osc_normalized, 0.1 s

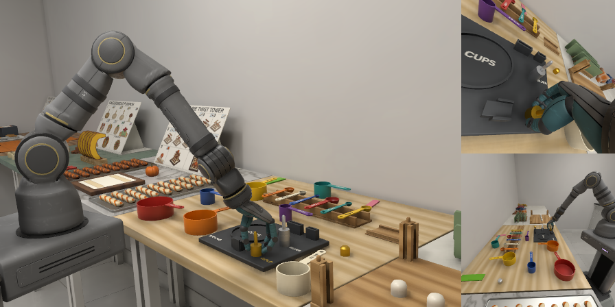R 345 -340 35, -10 11 -99, 66 -74 -15, 21, tips 11 22 104, 17 55 106, 3 56 106. Base. Camera -470 -929 444, 77 61 -19, 61 -79 -6

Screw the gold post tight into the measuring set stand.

[0.000, 0.000, 0.000, 0.000, 0.000, 0.000, 0.43, 0.000, 0.000, 0.000, 0.000, 0.000, 0.000, 0.000, 0.000, 0.000, 0.000, 0.000, 0.000]
